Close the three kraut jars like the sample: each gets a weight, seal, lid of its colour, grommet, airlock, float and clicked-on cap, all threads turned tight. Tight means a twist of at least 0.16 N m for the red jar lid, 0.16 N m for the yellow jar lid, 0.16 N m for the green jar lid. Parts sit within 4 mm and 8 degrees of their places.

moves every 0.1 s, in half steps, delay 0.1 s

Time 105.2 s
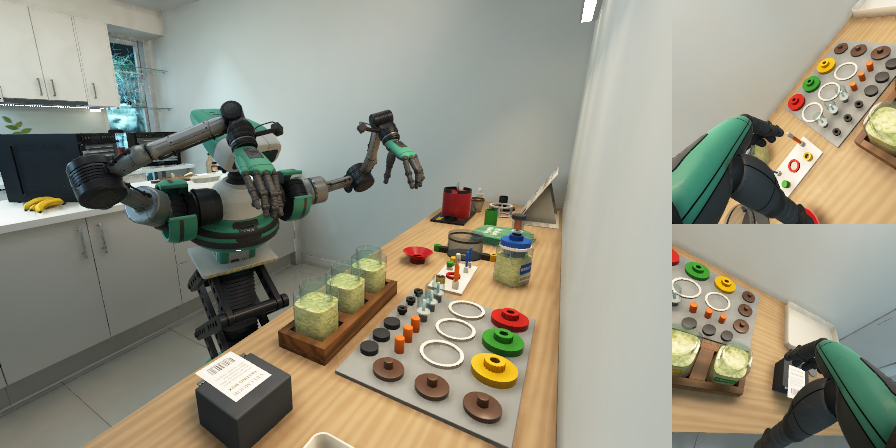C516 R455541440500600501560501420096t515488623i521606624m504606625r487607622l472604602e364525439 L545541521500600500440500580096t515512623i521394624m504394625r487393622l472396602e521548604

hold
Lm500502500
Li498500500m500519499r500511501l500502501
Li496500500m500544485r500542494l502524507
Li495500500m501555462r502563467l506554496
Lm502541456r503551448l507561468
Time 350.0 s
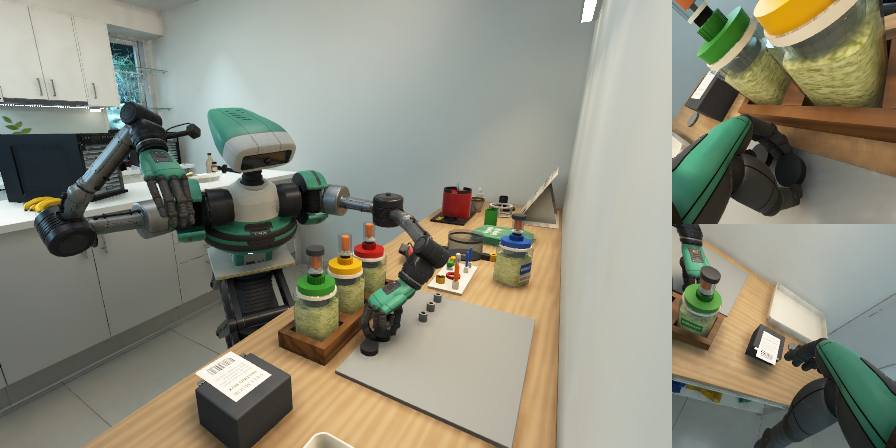C516 R412541426499600500568500427096t515488623i521606624m504606625r487607622l472604602e337554443 L520615429499600500598501522038t515480624i524427625m506427625r490460566l478461559e536560512

Lt501483497i499507499m500507498
Lt501485497m500507498r500500497l501500497
L500496500t501485497i499509499m500509498r500500497
L500480500i499510498l500500498
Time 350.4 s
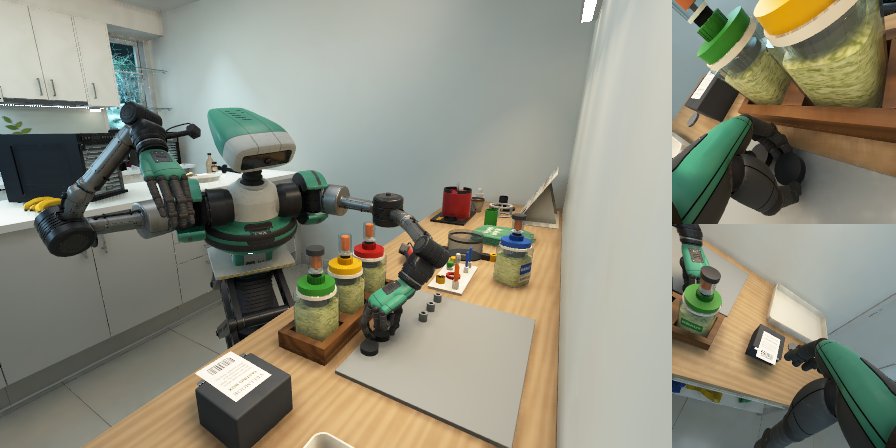C516 R412541426499600500568500427096t515488623i521606624m504606625r487607622l472604602e337554443 L520615429499600500598501522034t515477624i523427625m506427625r490460562l479461556e536560512

L498458502t501485497r500500497l500500498e503476504
L493430507500496500500t501484496l500500498e509462514
L489408515500490500500i499508498r500499497l500499498
L481398526500482500500
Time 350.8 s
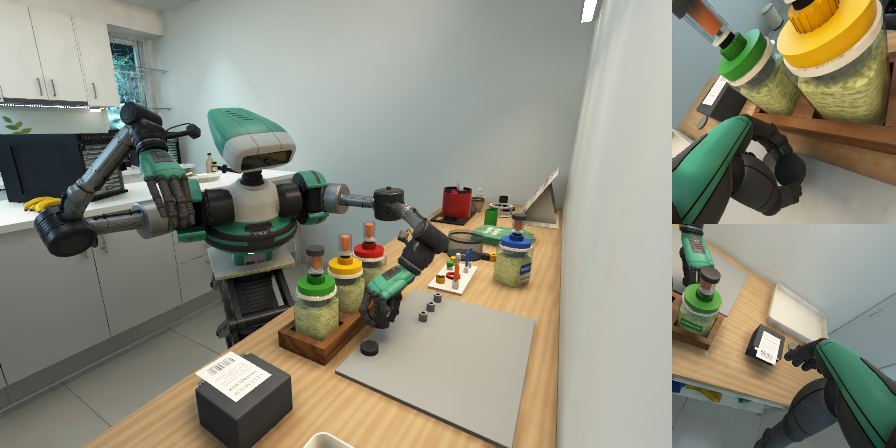C516 R412541426499600500568500427096t515488623i521606624m504606625r487607622l472604602e337554443 L519601430499600500597501526034t515477624i524428625m506428625r490460559l479460554e538554515

L476396533500478500500l500499498
L473396536500474500500r500499498l500499498e521456551
L473396536500474500500e515452552
L473396536500474502500e510454547
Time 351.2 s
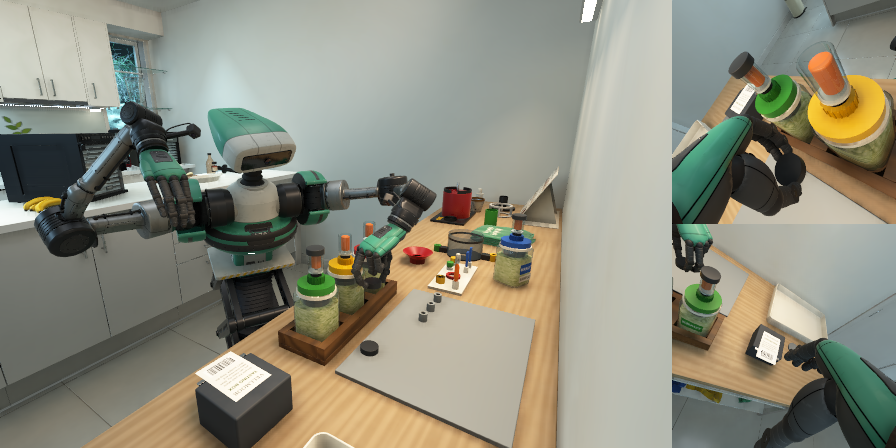C516 R412541426499600500568500427096t515488623i521606624m504606625r487607622l472604602e337554443 L514579437500600499590500543034t515477624i524428625m506428625r491459557l478459552e542544527

L473396536500476502500r499498499
L471398539500476502500
L470406541500476500500
L462436551500474500500
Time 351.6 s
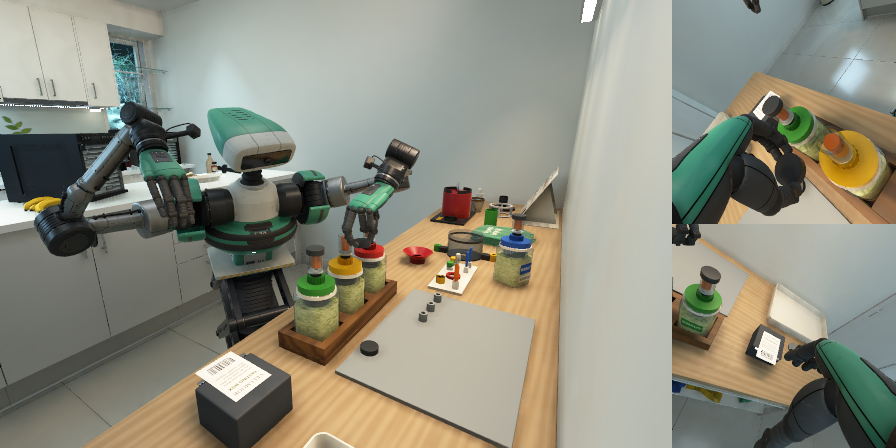C516 R412541426499600500568500427096t515488623i521606624m504606625r487607622l472604602e337554443 L508557445500600499581501558034t515477624i524428625m506428625r490457556l478459551e543537535

L457470558500474502500e510490559
L463494550500482502500e508496549
L474502534502490500500e505498532
L485504517
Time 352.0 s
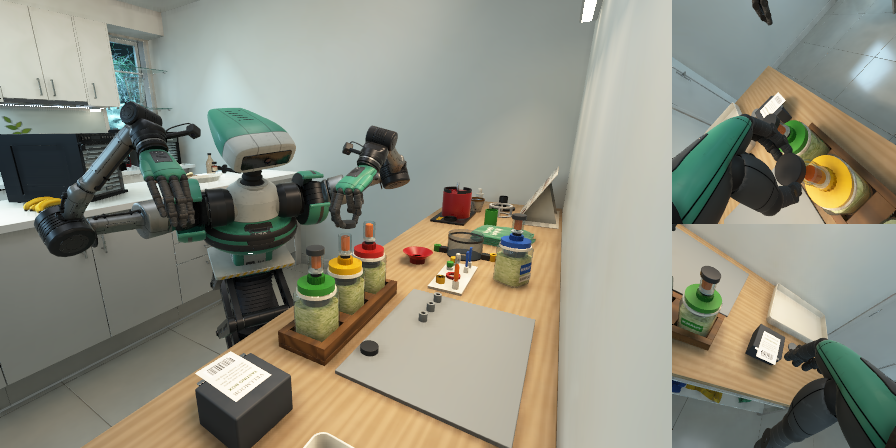C516 R412541426499600500568500427096t515488623i521606624m504606625r487607622l472604602e337554443 L500554456500600499572501569034t515477624i524428625m506428625r490457556l478459551e545535545

hold
L500500500500500502500
hold
L500500500
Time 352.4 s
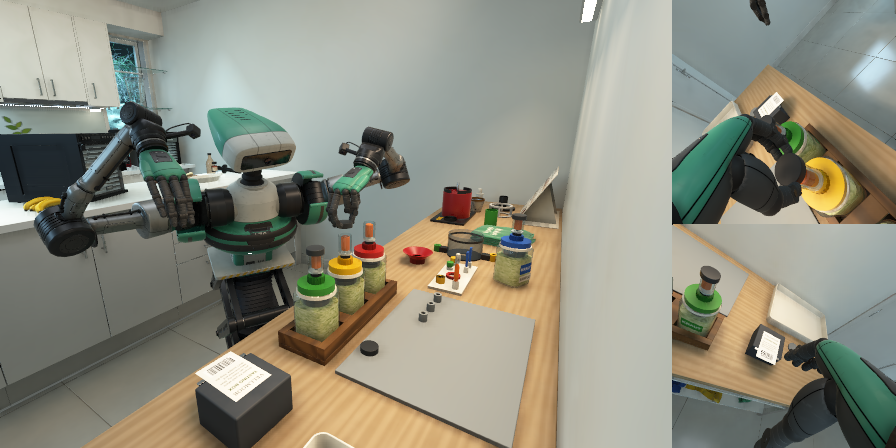C516 R412541426499600500568500427096t515488623i521606624m504606625r487607622l472604602e337554443 L500554456499600500572501570034t515477624i524428625m506428625r490457556l478459551e545535546

L500510500
L502520500
L504524499
L502524500
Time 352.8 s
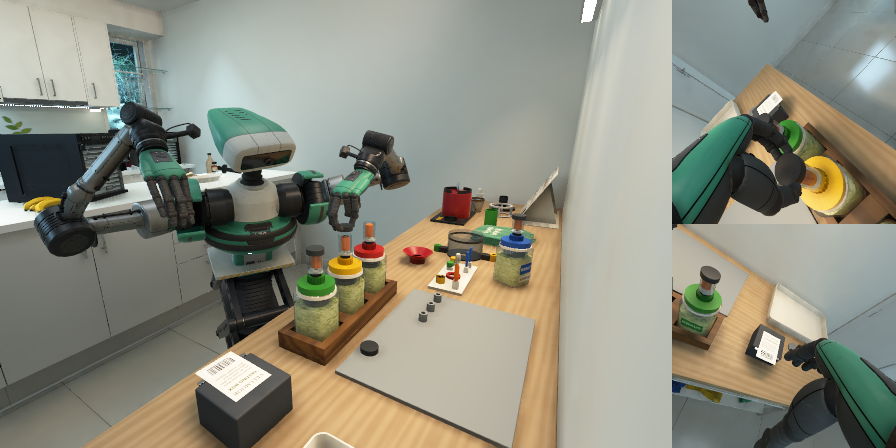C516 R412541426499600500568500427096t515488623i521606624m504606625r487607622l472604602e337554443 L500558456499600500572501570034t515477624i524428625m506428625r490457556l478459551e545537546

L500520500
L500516502
hold
L500502500
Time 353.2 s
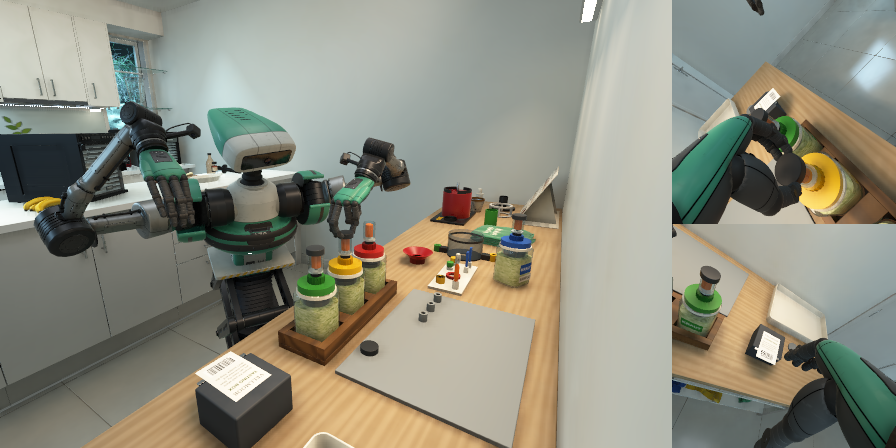C516 R412541426499600500568500427096t515488623i521606624m504606625r487607622l472604602e337554443 L500561456499600500572501570034t515477624i524428625m506428625r490457556l478459551e546538547

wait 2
Lt500488497i500506499m500506498
Lt500496500i500502500m500502500
Lt500501500i500499500m500499500
Lt500501500i499499500m500499500
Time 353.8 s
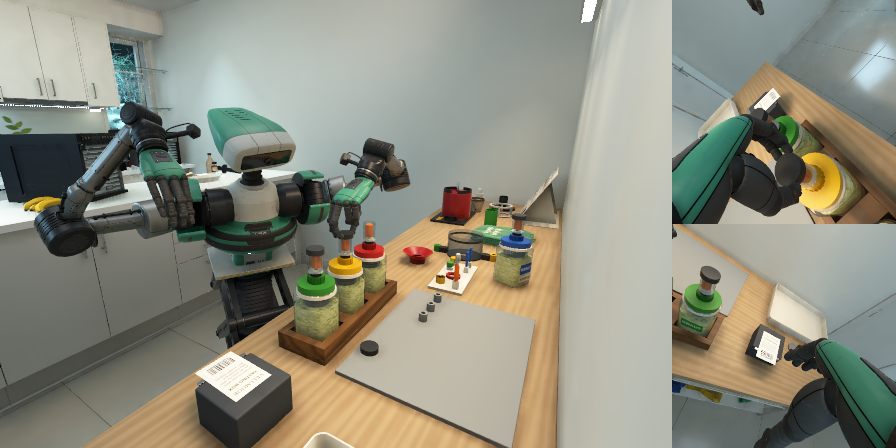C516 R412541426499600500568500427096t515488623i521606624m504606625r487607622l472604602e337554443 L500561456499600500572501570037t515479624i524427625m506427625r490457556l478459551e546538547

Lt500501500i500498500m500498500
Lt500502500i500497500m500498500
Lt500506500i500494500m500494500r500501501l500501501
Lm500495500r500501502l500501504
Lt500504500i500498500m500497500r500502506l500501503
Lr500501504l501502503
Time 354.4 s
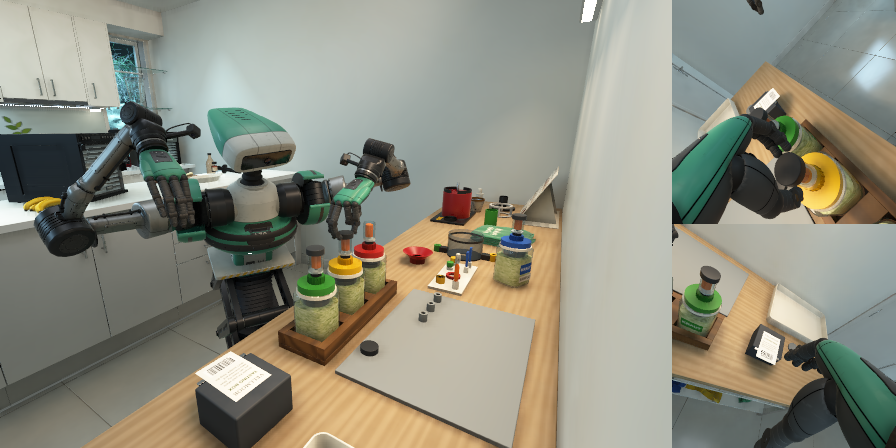C516 R412541426499600500568500427096t515488623i521606624m504606625r487607622l472604602e337554443 L500561456499600500572501570048t515485624i524421625m506421625r490458558l478460554e546538547

Lr500502504l501502503
L500488500r500502503l501501503
L498478502r500501503
L498472502500500498500l501500502
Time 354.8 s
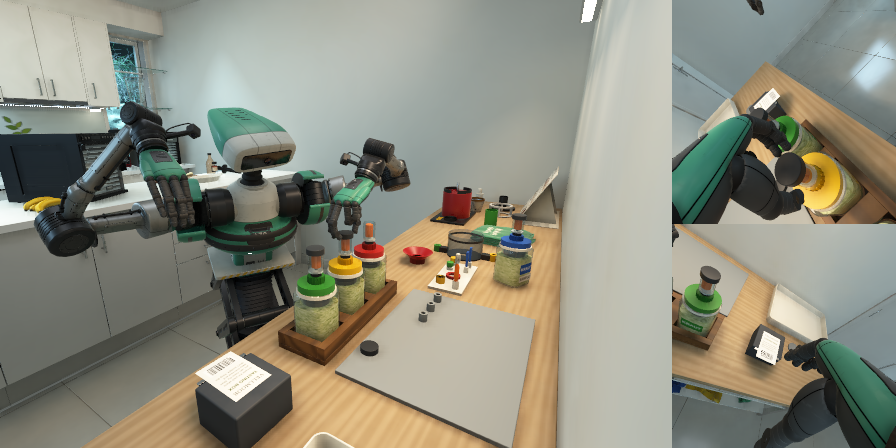C516 R412541426499600500568500427096t515488623i521606624m504606625r487607622l472604602e337554443 L500560456499600500572501570049t515485624i524422625m506421625r490461563l479461557e546538546

L503474504r500499502
L515482515
L526492527l500499501
L526504527r500500501
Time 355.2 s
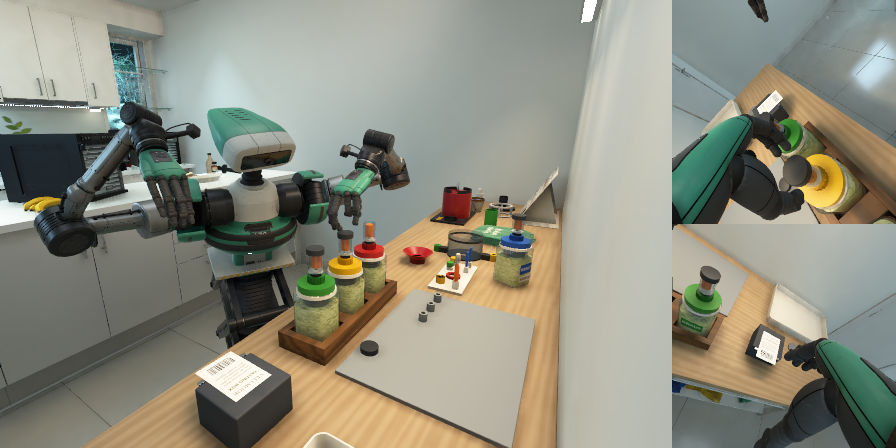C516 R412541426499600500568500427096t515488623i521606624m504606625r487607622l472604602e337554443 L502555458500600499572500570049t515485624i524422625m506421625r490460565l479462559e546538549

L521512520
L510518510502500500500r500500501e501502514
L503520504
L500520500
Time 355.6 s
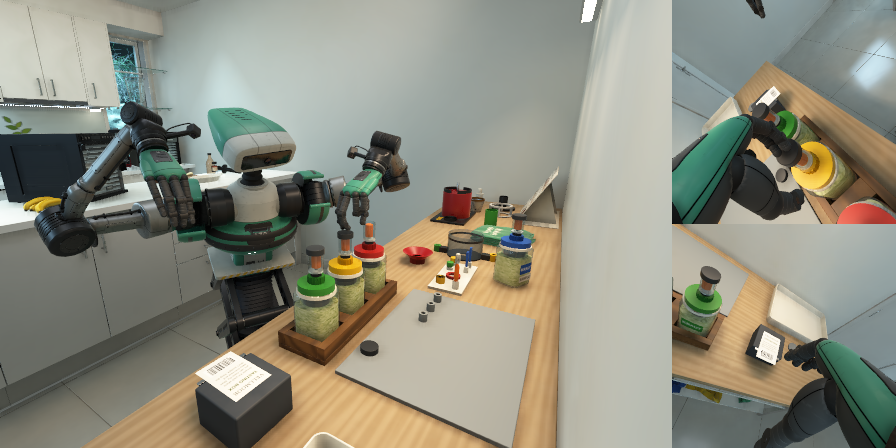C516 R412541426499600500568500427096t515488623i521606624m504606625r487607622l472604602e337554443 L506558462500600500572500570049t515485624i524422625m506421625r490460566l479461560e547539552

L500526500i500499500
L502534500
L502538500
L504538499i500497501m501498501
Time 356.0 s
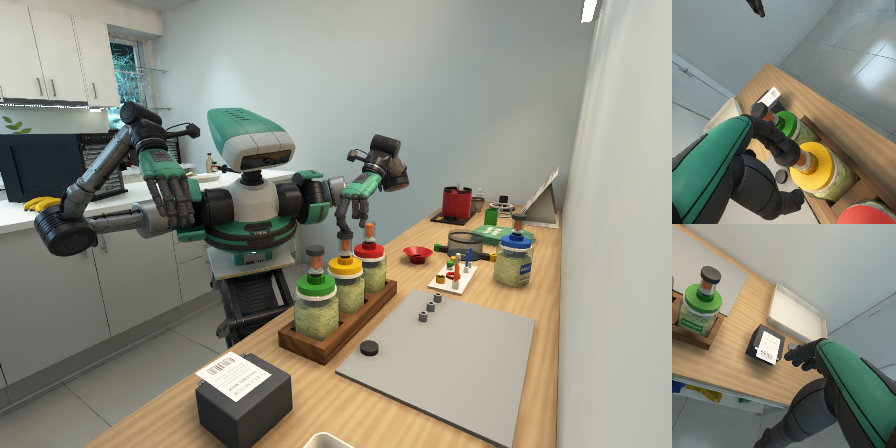C516 R411541426499600500568500427096t515488623i521606624m504606625r487607622l472604602e337554443 L505559462498600497571503570048t515485624i524423624m506423624r490460566l479461560e547540553

Li500497502m501497502
hold
Li500496502m501497503
L502534498
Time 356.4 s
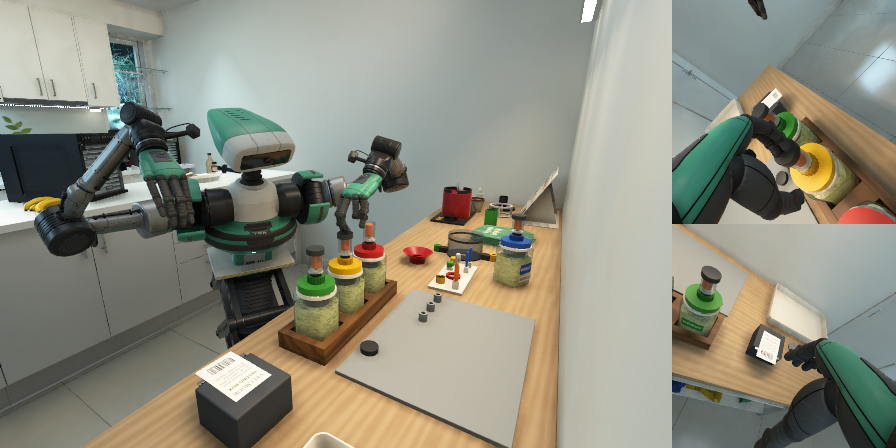C516 R411541427499600500568500427096t515488623i521606624m504606625r487607622l472604602e337554443 L505559462497600496571505570048t515485624i524423625m506422624r490460566l479461560e547541554

L502522498m501497503
L502506498m501496502
L497490495i500496501
L487476488i500496501
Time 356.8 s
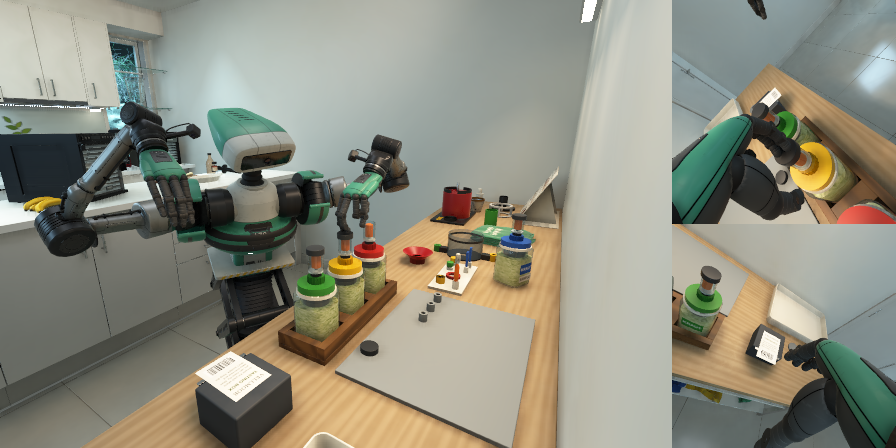C516 R412541426499600500568500427096t515488623i521606624m504606625r487607622l472604602e337554443 L506558462498600498572502570050t515485624i524421626m507421626r490460566l479461560e547540552

L475478479i501500500m500499500
L468492474i500502499m499502499
L476512481i500503499e496492482
L490526490e499498496
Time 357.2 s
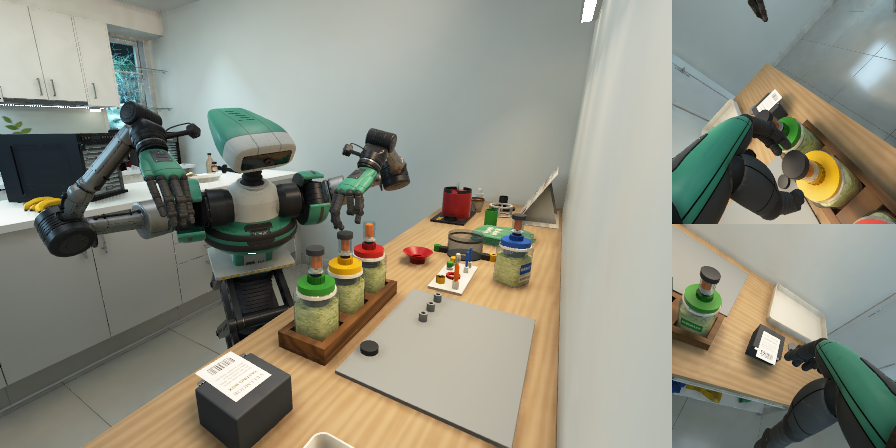C516 R412541426499600500568500427096t515488623i521606624m504606625r487607622l472604602e337554443 L500556457500600500572500570051t515486624i524420626m506420626r490460566l479461560e545537546

L500528498
L500526502
L500514500
hold
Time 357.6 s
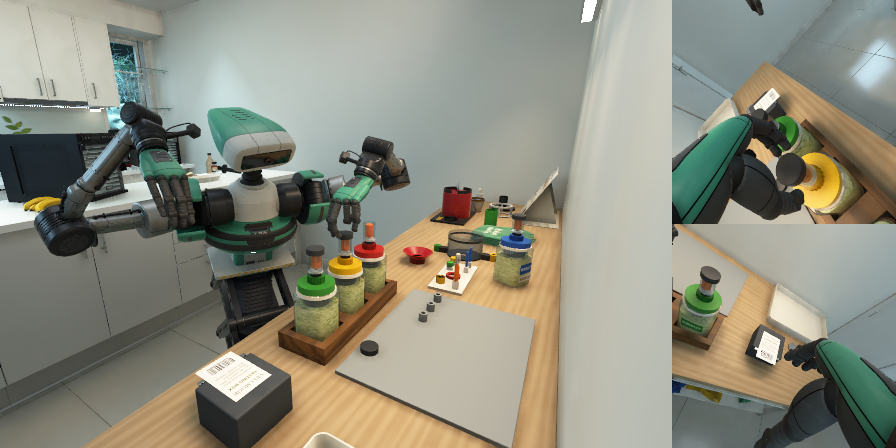C516 R412541426499600500568500427096t515488623i521606624m504606625r487607622l472604602e337554443 L500561457500600500572500570050t515486624i524421625m506421626r490460566l479461560e546538547

hold
Lt500497500i500503500m500503500
Lt500492500i500509500m500509500
Lt500498500i500501500m500501500
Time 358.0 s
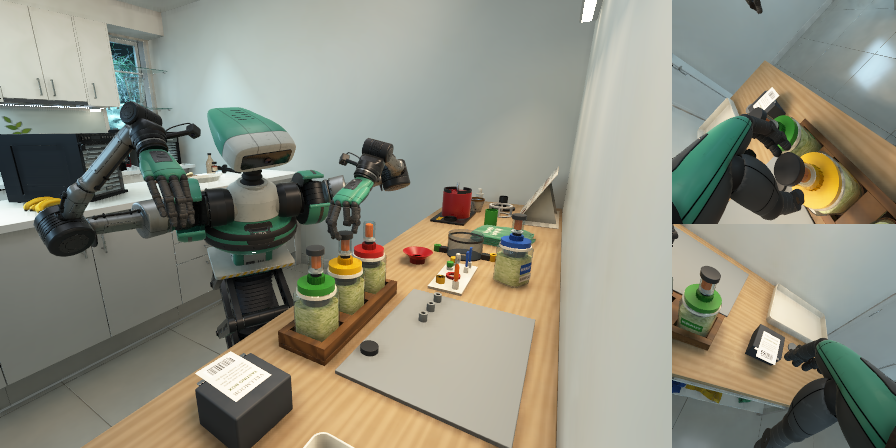C516 R412541426499600500568500427096t515488623i521606624m504606625r487607622l472604602e337554443 L500561456500600500572500570047t515484624i524423625m506422626r490460566l479461560e546538547

Lt501493499i500503499m500503499r500499498l500500499
Lt500497500i500504500m500504500r500499500l500501500
Lt500496500i500505500
Lt500501500i500499500m501500500r500500501
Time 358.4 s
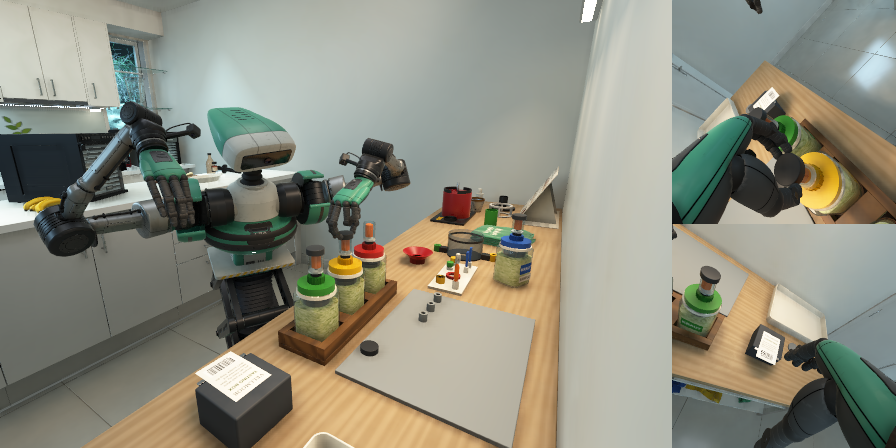C516 R412541426499600500568500427096t515488623i521606624m504606625r487607622l472604602e337554443 L500561456500600500572500570037t515479624i524428625m506427626r490459566l479461559e546538547

Lt500495499i499499500m500500499r500500499l500500499
Lt501490498i499502499m500502498r500500497l501499498
Lt501488498i499505499m500505498l501499497
Lt501491498r500500497
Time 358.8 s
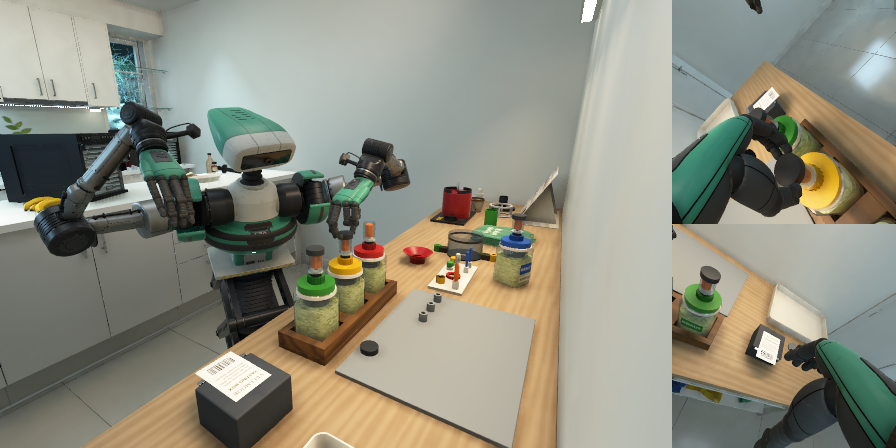C516 R412541426499600500568500427096t515488623i521606624m504606625r487607622l472604602e337554443 L500561456500600500572500570036t515477624i523427625m506426625r490459564l479461558e546538547

L500498500t501490498i500506499m500506499r500500497l501500497
L500496500r500500497
L500496498r500500497l500500498
L499498496r500500497l500500498
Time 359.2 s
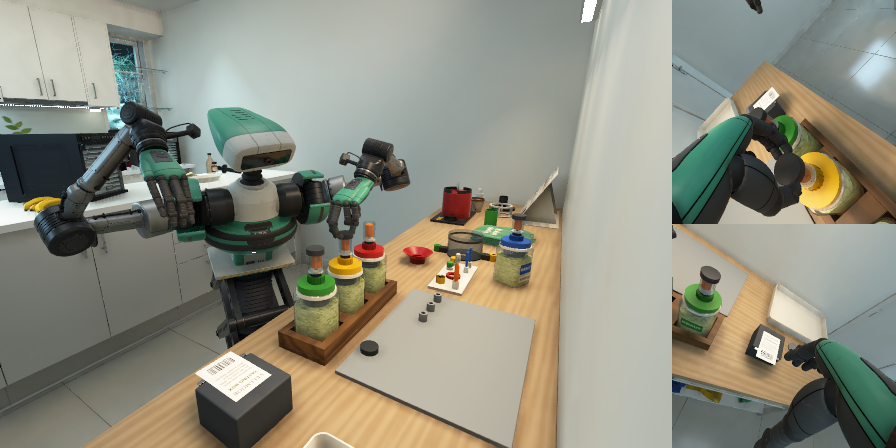C516 R412541426499600500568500427096t515488623i521606624m504606625r487607622l472604602e337554443 L500561456500600500572500570035t515477624i524428625m506427625r490459561l479461555e546538547

L500502498
Lr500499497l500499498
L500502500
hold
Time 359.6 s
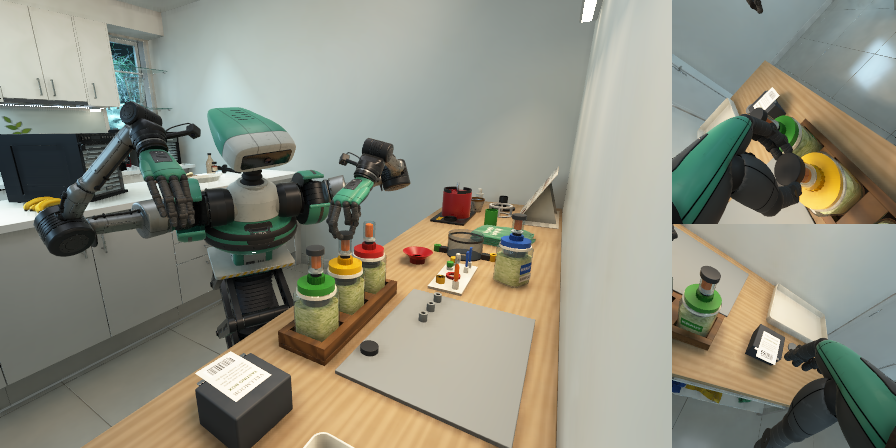C516 R412541426499600500568500427096t515488623i521606624m504606625r487607622l472604602e337554443 L500561456500600500572500570035t515477624i524428625m506427625r490459558l479460553e546538546

L500500500r499499499l500499499
hold
Lt500493499i499504500m500504499r500499499
Lt500497500i500501500m500501500r501500500
Lt500501500i500499500m500499500l500501501
Lt500501500
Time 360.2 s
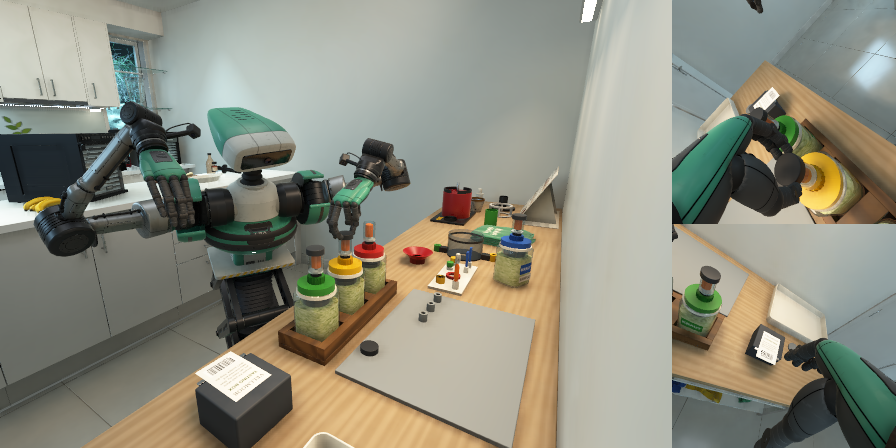C516 R412541426499600500568500427096t515488623i521606624m504606625r487607622l472604602e337554443 L500561456500600500572500570038t515479624i524426625m506426625r491458557l478460552e546538546

Lt500502500i500498500m500498500
Lt500502500i500497500m500497500
Lt500505500i500495500m500495500r500501502l501500501
Lm500497500r500503503l501501502
Lm500498500r499501506l501501505
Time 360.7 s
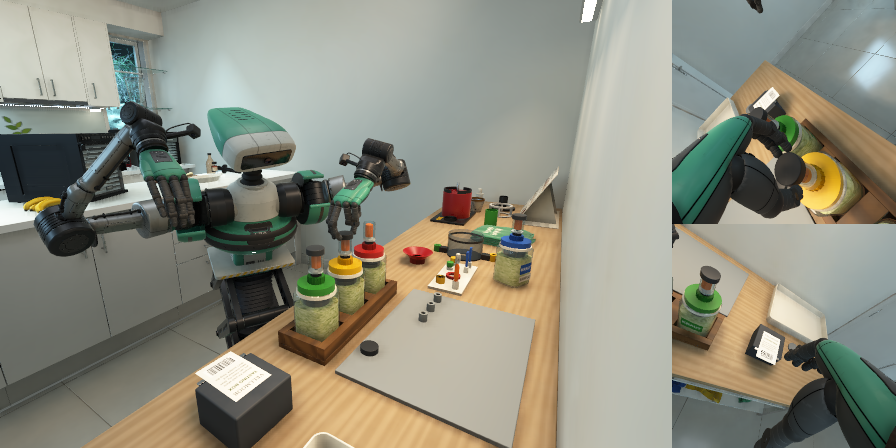C516 R412541426499600500568500427096t515488623i521606624m504606625r487607622l472604602e337554443 L500562456500600500572500570046t515483624i524422625m506422625r491459558l479460553e546538546

Lt500502500r499500504
L500496500r500500503l500501503
L500482500r500500502l500500502
L502466498t500503500i500498500m500498500r500500502l500500502
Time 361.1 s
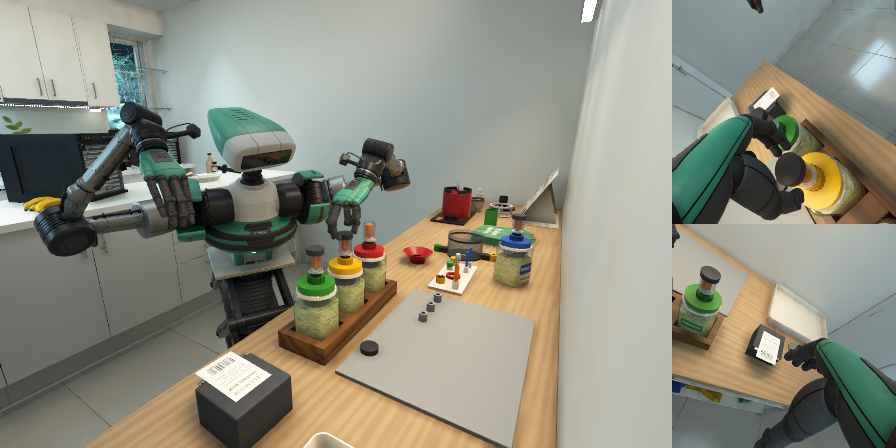C516 R412541426499600500568500427096t515488623i521606624m504606625r487607622l472604602e337554443 L500560456500600500572500570049t515485624i524421625m506421625r490460563l479461558e546538546

L506456480500502500500t500503500i500497500m500497500r500500502
L510462461t500503500r500500502
L516498441500504500500e486488452
L522540428500506500500l500500501e488502451
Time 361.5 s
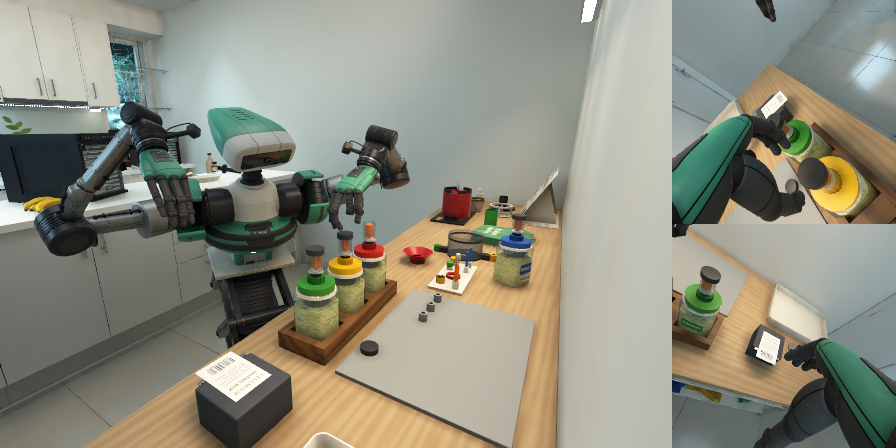C516 R412541426499600500568500427096t515488623i521606624m504606625r487607622l472604602e337554443 L502554448500600500573500568054t515488624i524419625m506418625r490460565l479461559e543534538

L524568428
L522578436498504500500
L517582443498506500500
L516586448
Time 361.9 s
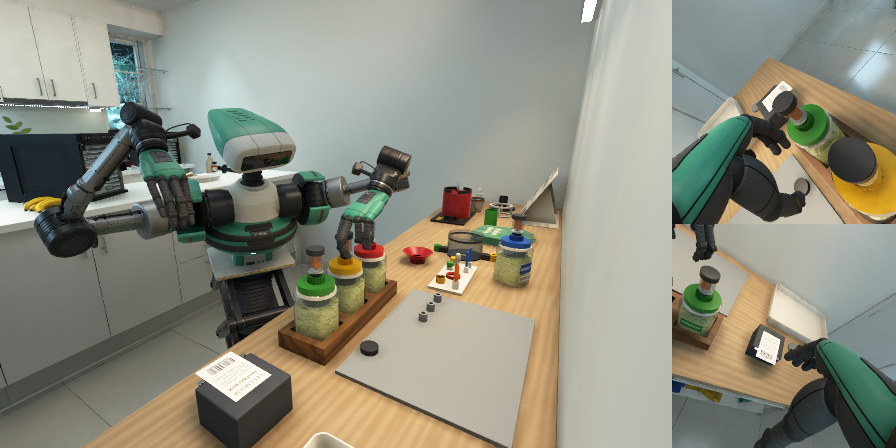C516 R412541426499600500568500427096t515488623i521606624m504606625r487607622l472604602e337554442 L507570434499600500576501565055t515488624i524419625m506418625r490460566l478461560e542540528

L514588450498504498500e492532463
L515590454498506498500e490532463
L514592458500506500500e486532464
L512590461500504500500
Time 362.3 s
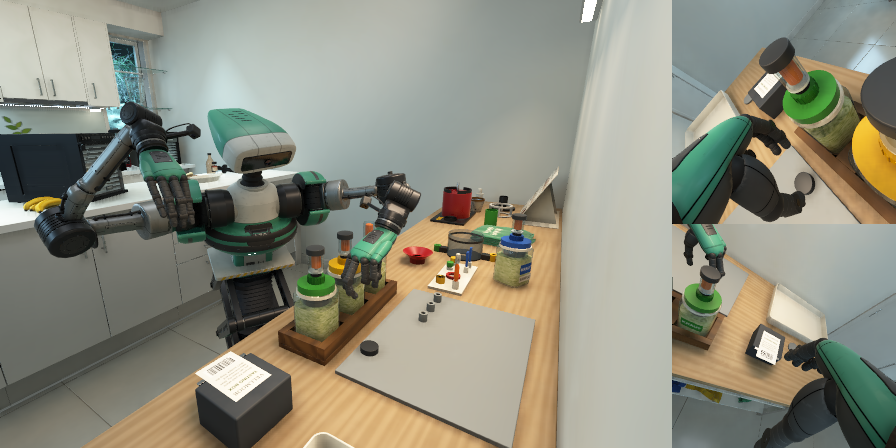C516 R412541426499600500568500427096t515488623i521606624m504606625r487607622l472604602e337554443 L510590424499600500578501562055t515488624i524419625m506418625r490460566l478461560e539547519

L511586465498504498500
L510578469498504498500
L507554476
L505534485500502500500
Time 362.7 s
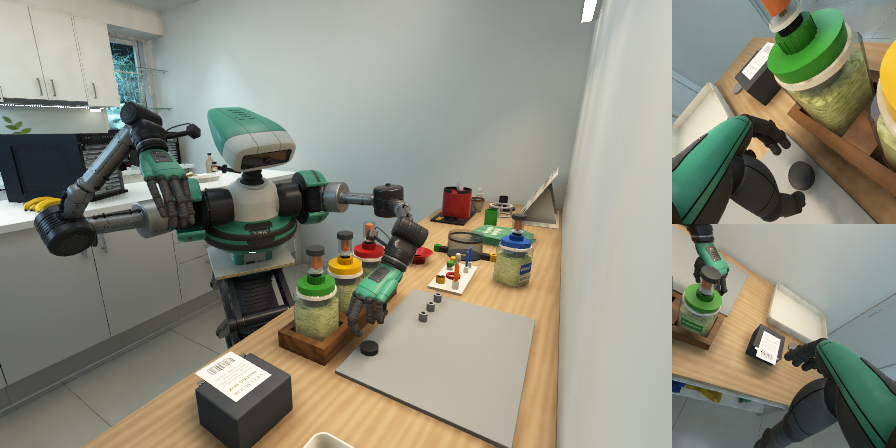C516 R412541426499600500568500427096t515488623i521606624m504606625r487607622l472604602e337554443 L512606417499600500580501560055t515488624i524419625m506418625r490460566l478461560e536555513

L501514494
L500502500
hold
hold
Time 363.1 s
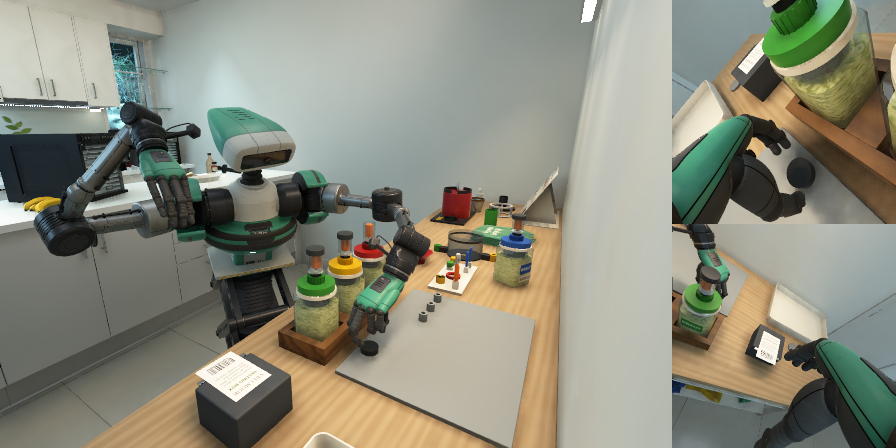C516 R412541426499600500568500427096t515488623i521606624m504606625r487607622l472604602e337554443 L512608416499600500580501560055t515488624i524419625m506418625r490460566l478461560e535556512

L498510500
L498520502
L498524502
L500522500e500504502
